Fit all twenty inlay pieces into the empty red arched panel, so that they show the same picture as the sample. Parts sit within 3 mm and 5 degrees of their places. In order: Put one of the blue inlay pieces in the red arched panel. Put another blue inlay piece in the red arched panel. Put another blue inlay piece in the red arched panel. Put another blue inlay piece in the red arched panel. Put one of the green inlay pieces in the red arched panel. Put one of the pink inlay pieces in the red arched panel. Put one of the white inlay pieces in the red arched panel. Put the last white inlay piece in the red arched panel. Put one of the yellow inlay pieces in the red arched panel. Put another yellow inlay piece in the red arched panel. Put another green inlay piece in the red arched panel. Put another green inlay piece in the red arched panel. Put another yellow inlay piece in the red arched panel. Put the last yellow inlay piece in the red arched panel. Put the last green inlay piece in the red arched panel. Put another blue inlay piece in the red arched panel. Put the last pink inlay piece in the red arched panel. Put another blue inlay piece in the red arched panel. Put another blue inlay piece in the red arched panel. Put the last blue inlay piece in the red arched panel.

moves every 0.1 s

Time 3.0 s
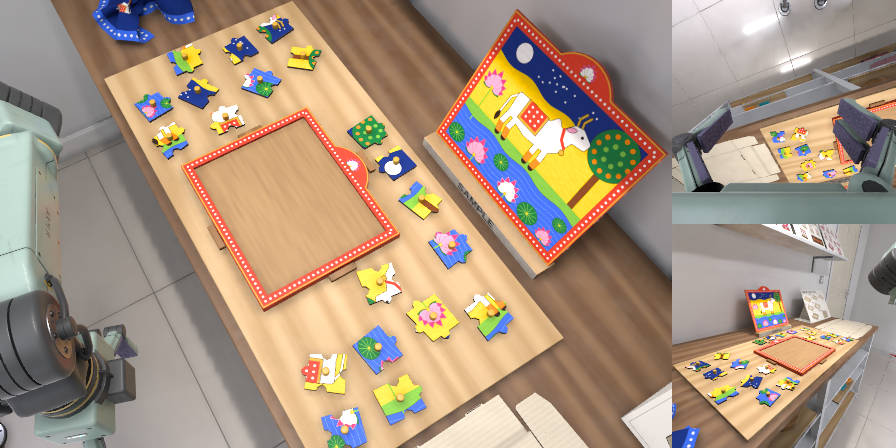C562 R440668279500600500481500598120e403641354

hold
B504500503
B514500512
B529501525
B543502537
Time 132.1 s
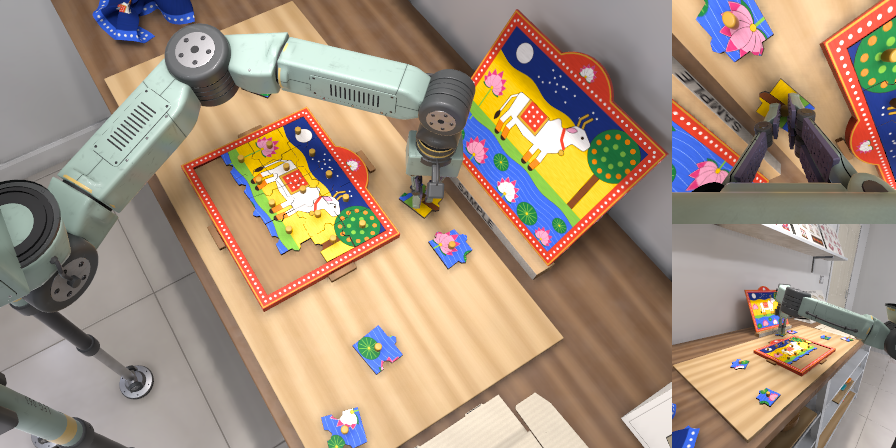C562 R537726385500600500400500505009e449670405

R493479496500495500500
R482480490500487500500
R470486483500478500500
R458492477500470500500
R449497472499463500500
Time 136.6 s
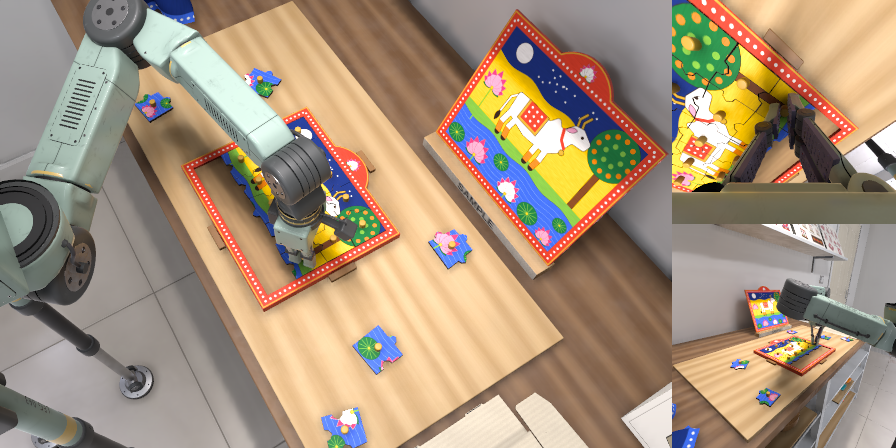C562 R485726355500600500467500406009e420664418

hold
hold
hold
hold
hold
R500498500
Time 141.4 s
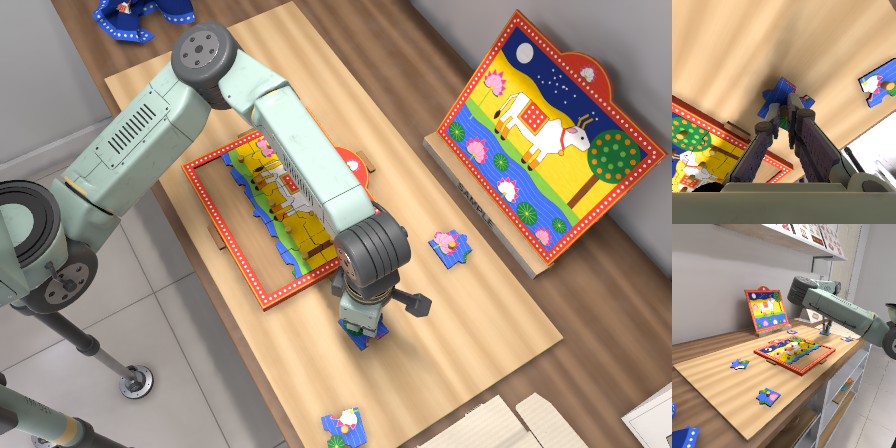C562 R508718325501600500466500406009e456661397

R458497548500502501500e451504542
R455500553500502501500e444509542
R456501552500502501500
R454501552501503501500
R453500553500503502500
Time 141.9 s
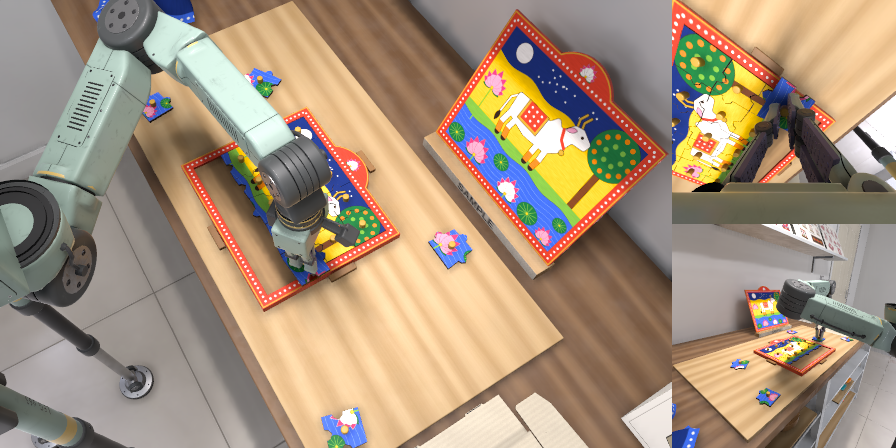C562 R484718352501600500461500408009e425665416

R454500553500503502500
R454501554
R454501553501502501500e424514508
R454500553501502501500e419505499
R454500552500503501500e421499489
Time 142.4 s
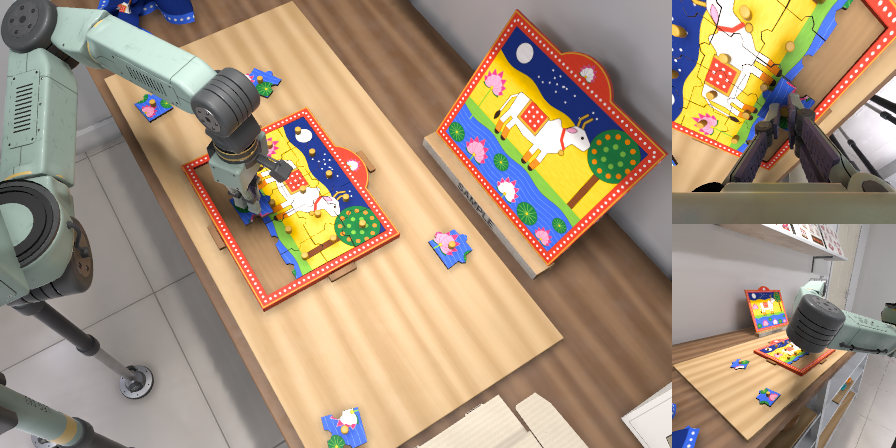C562 R460718379501600500458500409009e385672423

R456501550500503501500e425496482
R461503544e439504482
R468505537501501501500e455510485
R480508524
R490510513
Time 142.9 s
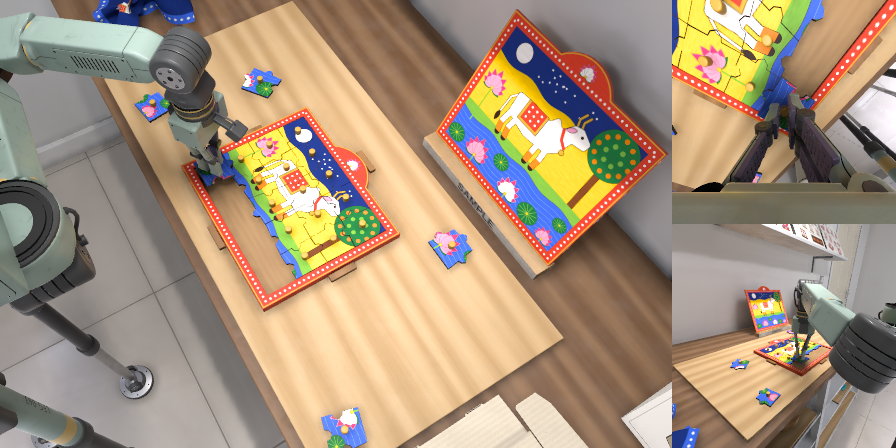C562 R444720397500600500456500410009e357675415

R496509504500501500500
R499507501
R500504500500500500500
hold
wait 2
R500501500
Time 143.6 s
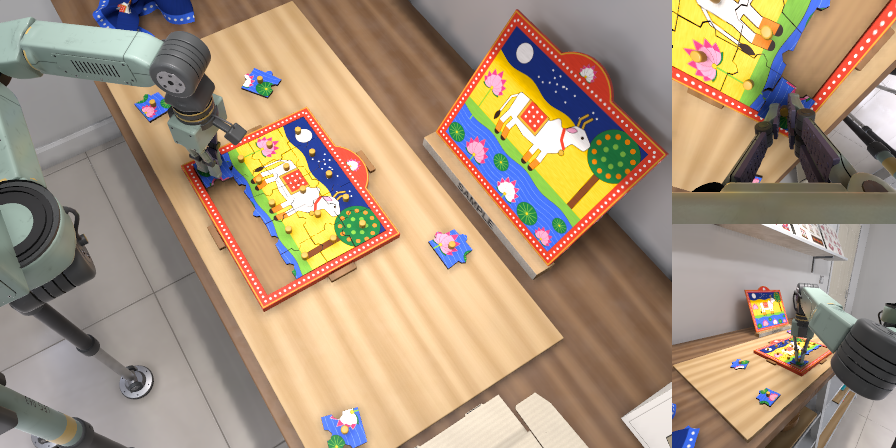C562 R443723398500600500455500411009e356677414

R500503500
R500505500500499500500
R500505500
R500505500
R500506500
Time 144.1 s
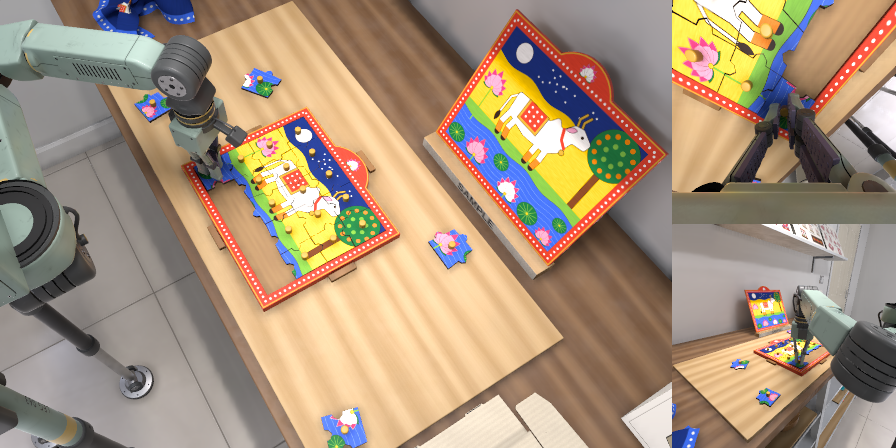C562 R443725398500600500456500410009e355678414

R500505500
hold
hold
R500501500500500500513
hold
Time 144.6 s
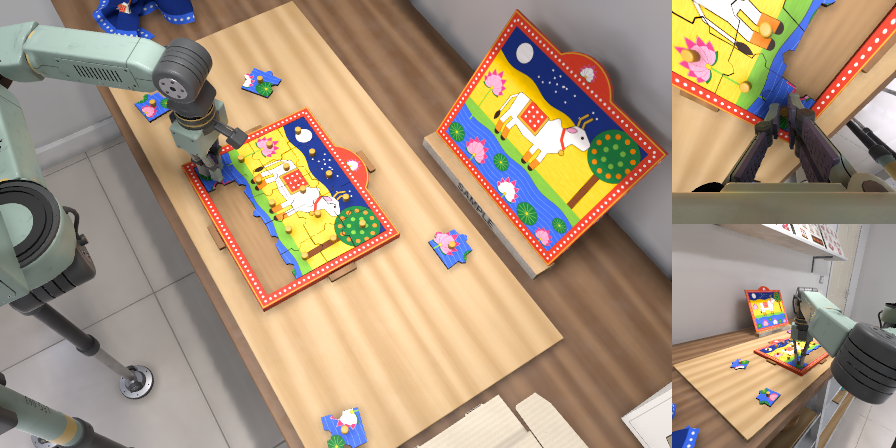C562 R443726398500600500456500410010e355678414

hold
hold
hold
hold
R500498500
R500494500
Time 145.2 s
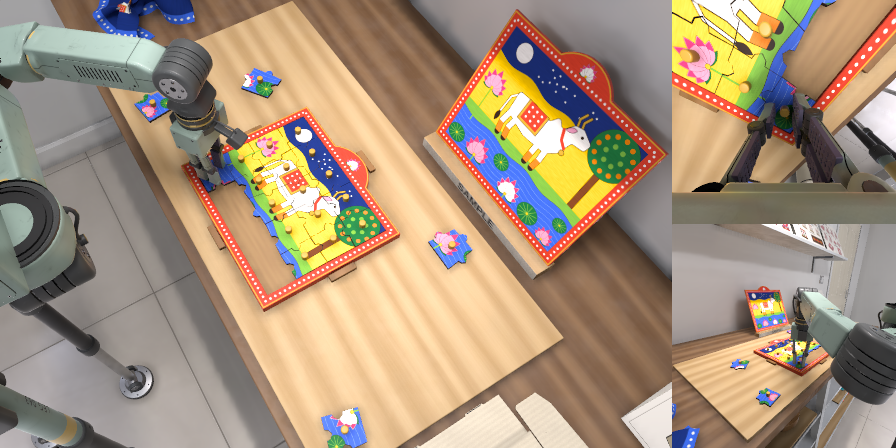C562 R443726398500600500456500410022e355678414

R502488500500500500528
R505484498
R515483495
R529487490
R545491485
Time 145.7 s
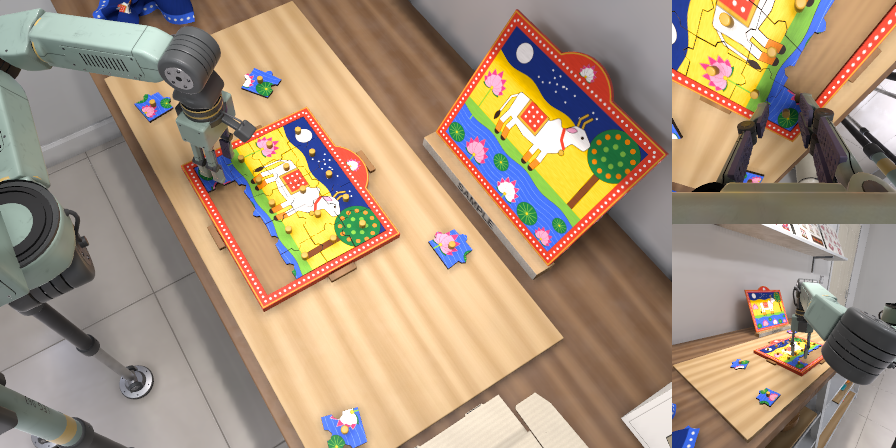C562 R449719396500600500456500410043e363672417

R557496479
R563500477
R568500476
R568500476
R566500476
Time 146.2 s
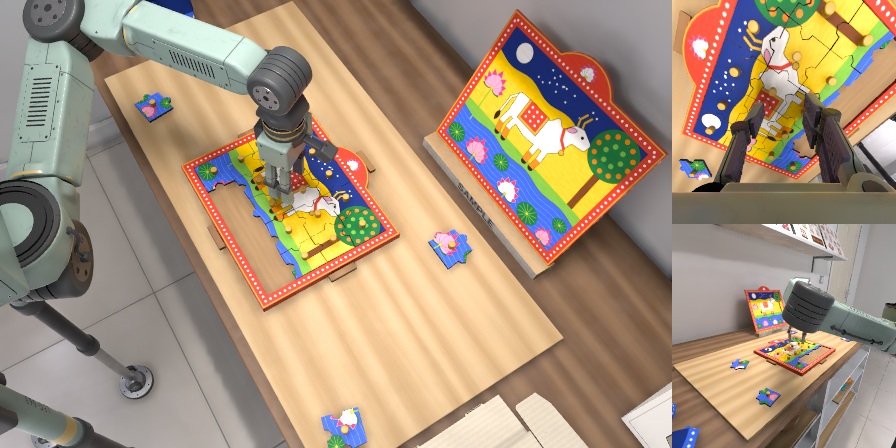C562 R482718385499600500456499410050e401665421

R566501476
R568501476
R567500477
R567500477
R568500477
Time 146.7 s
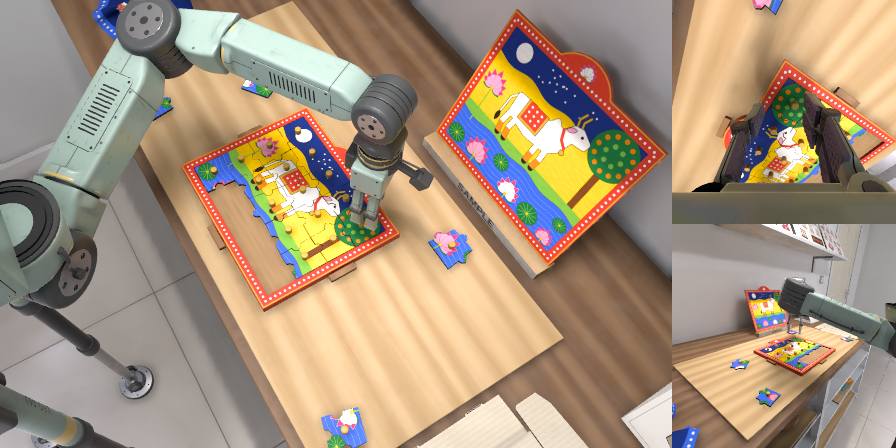C562 R514717374499600500456499410050e437663411

R566501477
R560501479
R553501481
R538501488
R522501494
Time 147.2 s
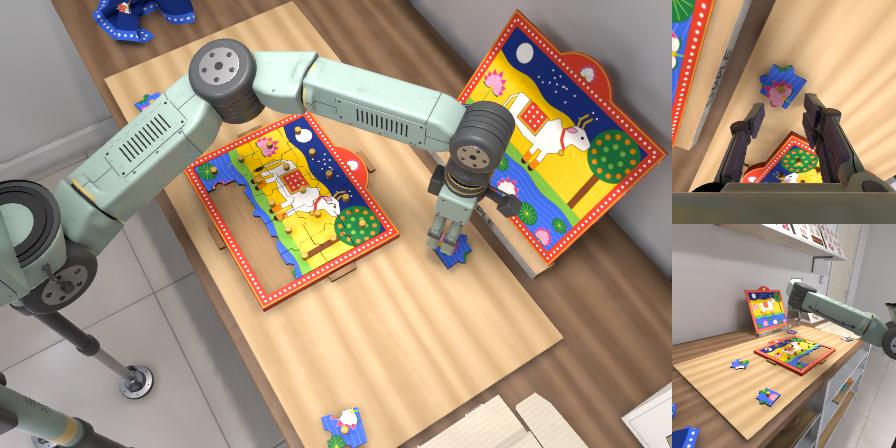C562 R546718362499600500456499410050e462666393

R510500499
R503500501
hold
hold
hold
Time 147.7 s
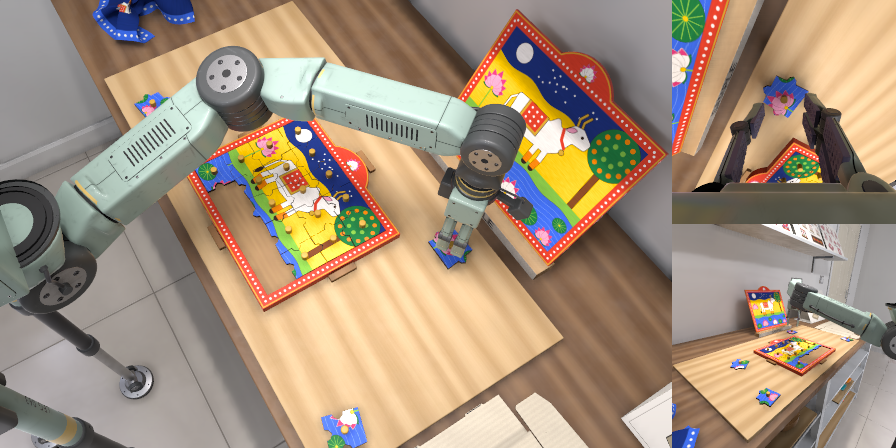C562 R548718361500600500456500410050e463666391

hold
R500500501
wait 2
R500508501500500500474
R500516501
R500522501
R500522500
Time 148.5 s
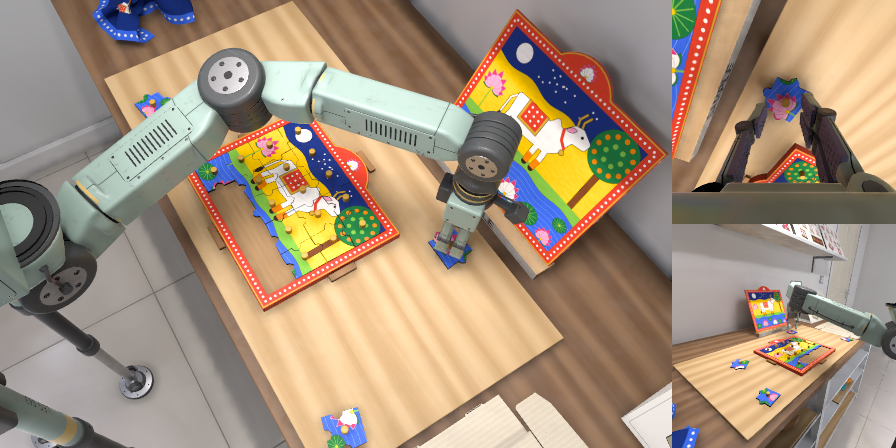C562 R548723362500600500456500410039e463669392

R499517499
R500510500
R500505500
hold
hold
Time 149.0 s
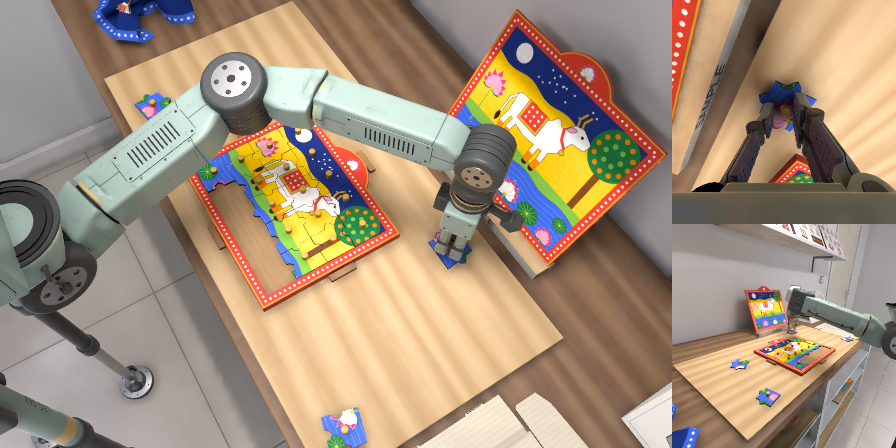C562 R548728362500600500456500410024e463671393

R500500500500500500476
hold
hold
hold
hold
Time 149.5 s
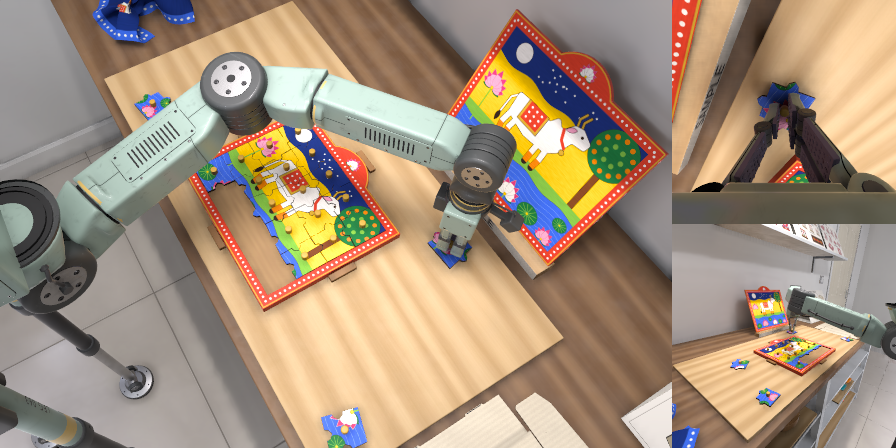C562 R548728362500600500456500410010e463671393

hold
hold
hold
R500495500
R499489500
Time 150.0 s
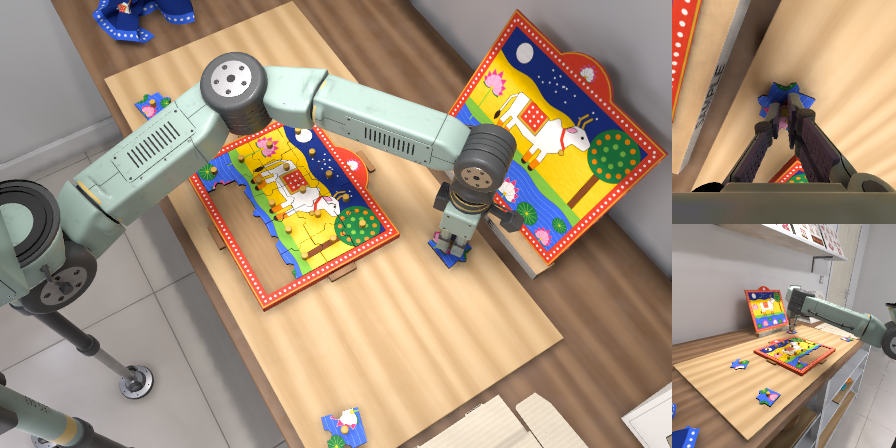C562 R548728362500600500456500410009e463671393

R497482501
R491479502
R476480506
R460485510500501500500
R445492515
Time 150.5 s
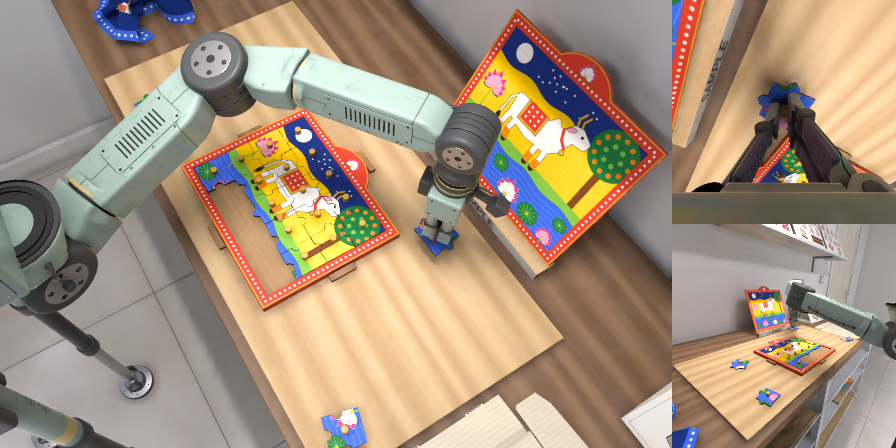C562 R539719364501600500455501411009e455665399

R435497517e447496539
R428500518499501501500
R428501518
R427501518500501502500
R426500518500501502500
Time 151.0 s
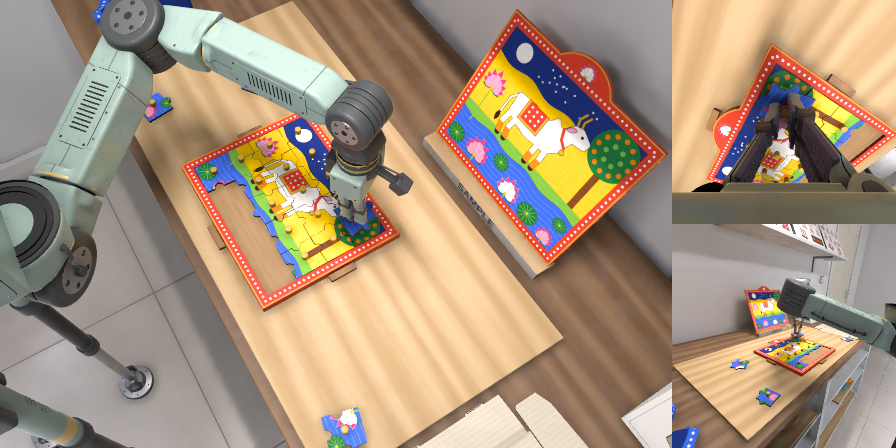C562 R503718373502600500454501411009e424663417

R426500518
R428500518499501502500
R429501518
R431501518499501501500
R439502515500501501500
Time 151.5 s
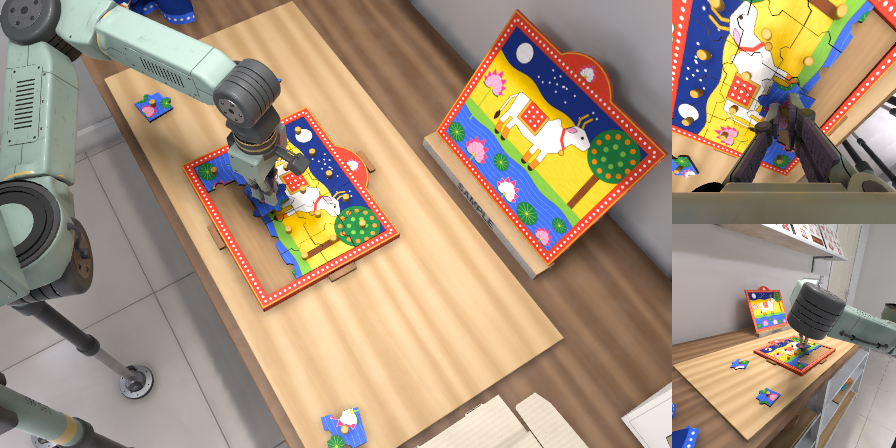C562 R466718382501600500452501412009e384667421

R450505512
R467509508
R483510504
R494509502
R498507501
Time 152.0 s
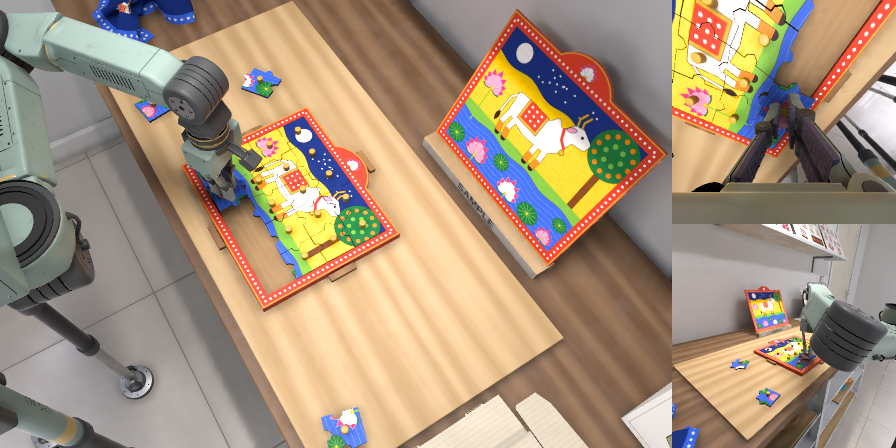C562 R451721385500600500452500412009e367672418

hold
hold
hold
R500501500
R500504500500499500500
R500505500
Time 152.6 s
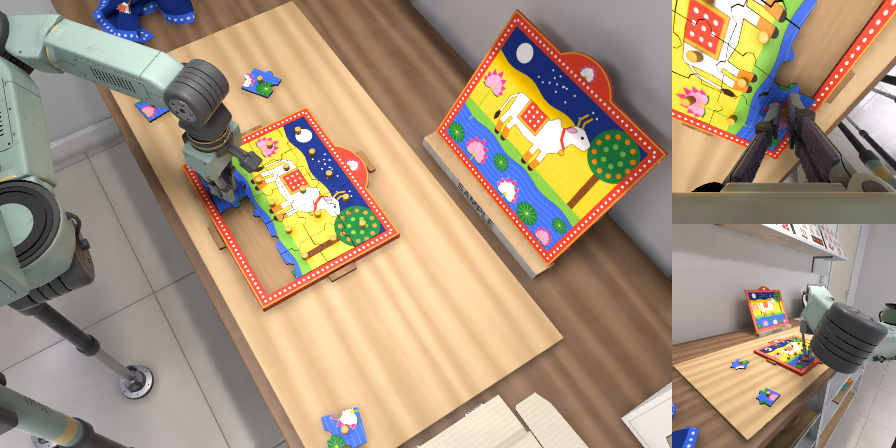C562 R450723385500600500452500412009e367672418

R500506500500499500500
R500506500
R500506500
R500505500
R500500500
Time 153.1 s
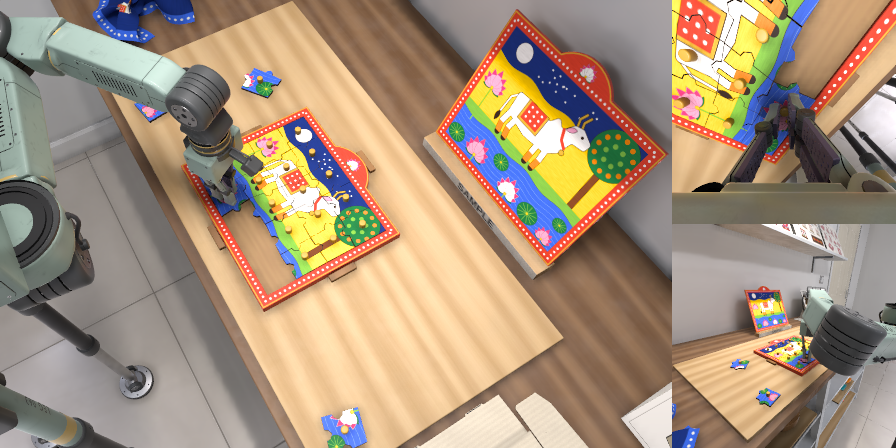C562 R451725385500600501453501412009e367673418

hold
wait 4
R500501500
R500502500
hold
hold
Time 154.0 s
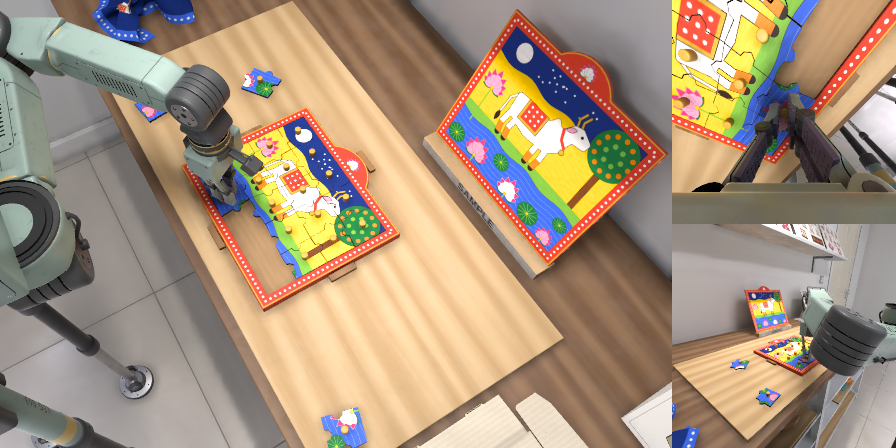C562 R450726385500600500453500412009e367673418

R500498500
R500494500
R500495500
hold
hold
hold
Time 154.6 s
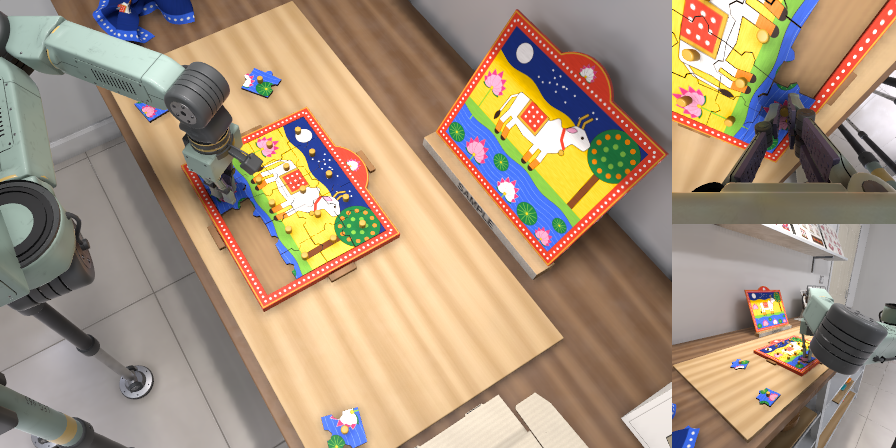C562 R450724385500600500453500412009e367673418

R501499500
R501499500500499500500
R500501500
R500503500
R500505500
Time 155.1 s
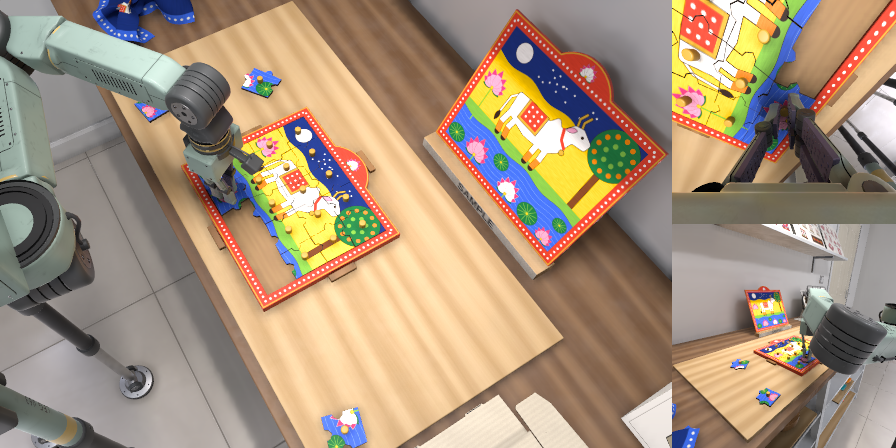C562 R451725385500600500454500411009e367673418

R500505500
hold
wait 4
R500500499
hold
hold
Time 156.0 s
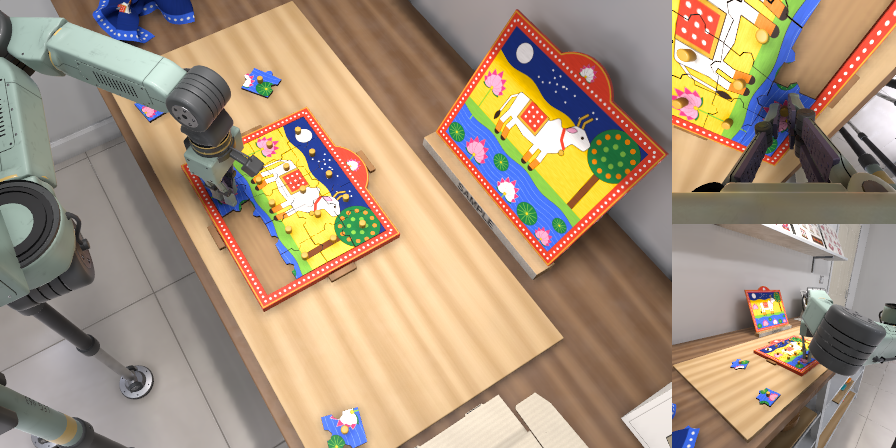C562 R451726385500600500454500411009e367673418

hold
R500500500500500500513
hold
hold
hold
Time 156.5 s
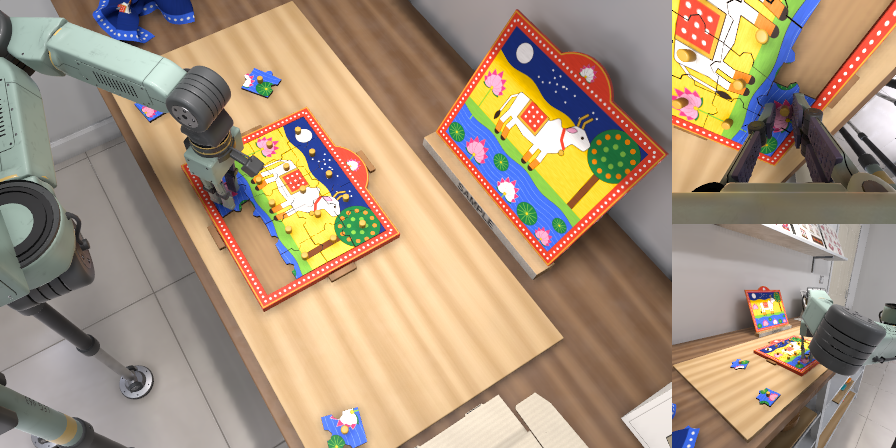C562 R451726385500600500454500411021e367673418

hold
hold
R500498500
R500494500
R501489498500500500528
R503484495
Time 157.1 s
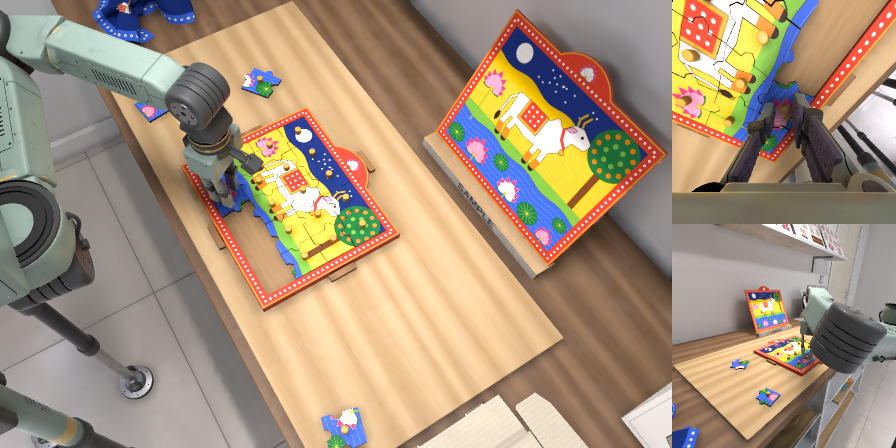C562 R451723385500600500454500411022e367672418

R507484486500499500500
R514487473500497500500
R522492457500496500500
R528497446499495500500
R530499440499494500500e571476498
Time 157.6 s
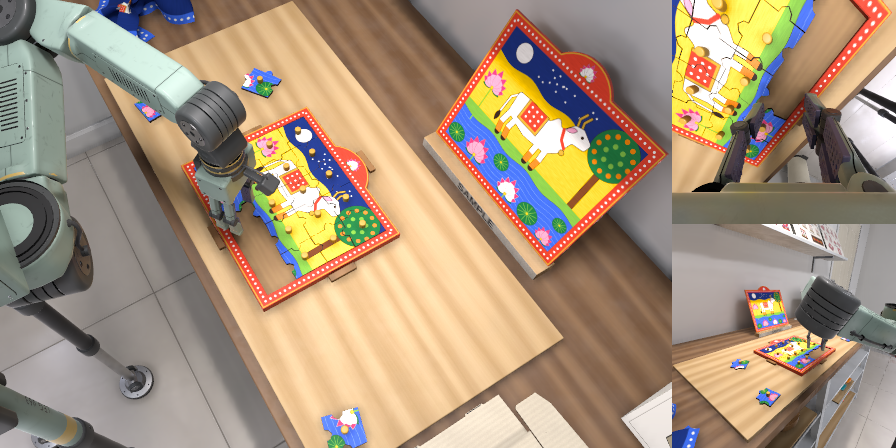C562 R459718368500600500459500409050e385661420

R532500436499493500500e583487495
R532500436500493500500e588500491
R533500436499494499500e588504482
R533500435499494499500e587508473
R533500436499494499500e578502464
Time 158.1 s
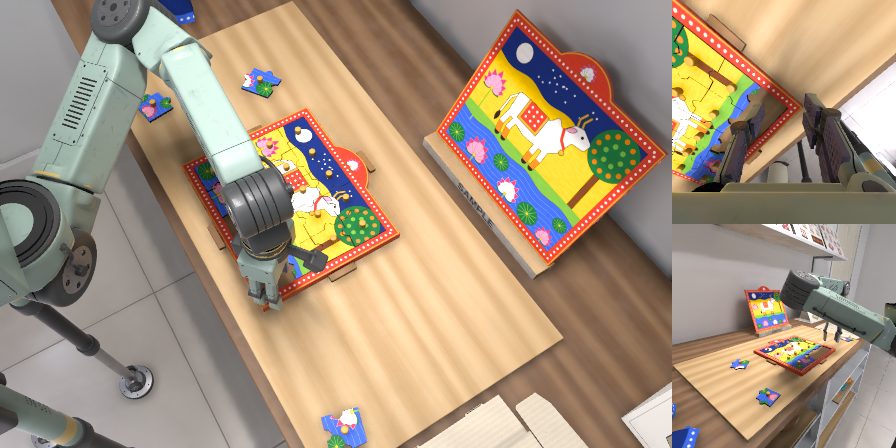C562 R476717335500600501470500405050e430659412

R533501436499493500500e573506458
R533500436499493499500e568507451
R532501436499494499500e558503448
R532500437500494499500e548496445
R530500442500494499500
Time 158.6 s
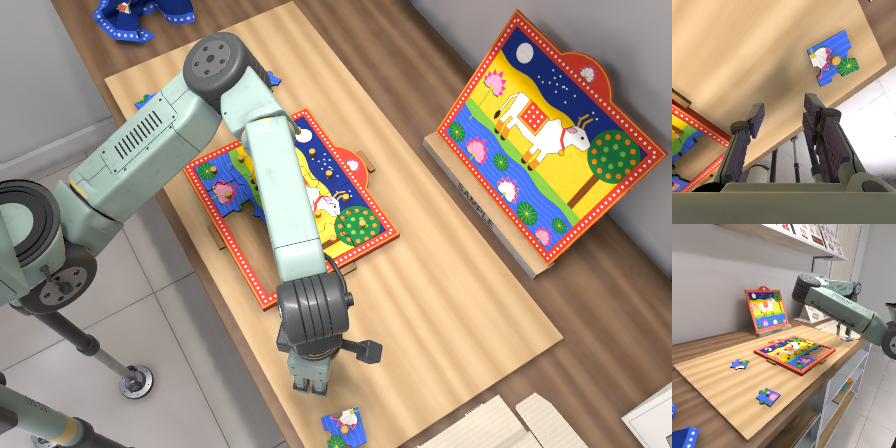C562 R493718302499600501481500402050e464659387

R526500451499495499500
R520501464499496499500
R512501479
R506501492
hold
